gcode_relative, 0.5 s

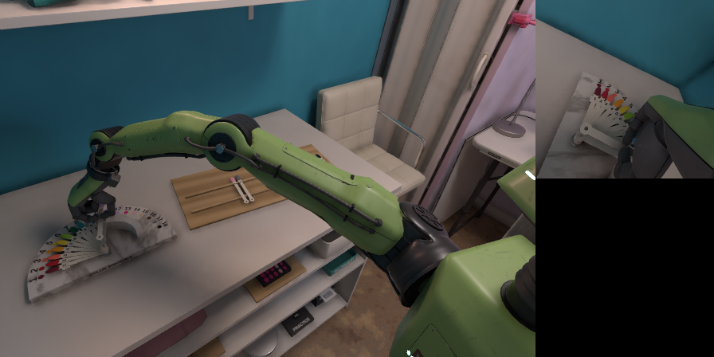R 619 -542 76, -13 -1 -99, 99 -5 -13, 0, tips 18 35 107, 19 55 108, 7 43 71, -10 40 63. Base. Camera 405 73 659, -26 -73 -64, -95 30 4

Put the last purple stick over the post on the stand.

G91 G1 X1.0 Y0.1 Z-6.9 A-0.2 B-0.2 C-0.8 S0.0
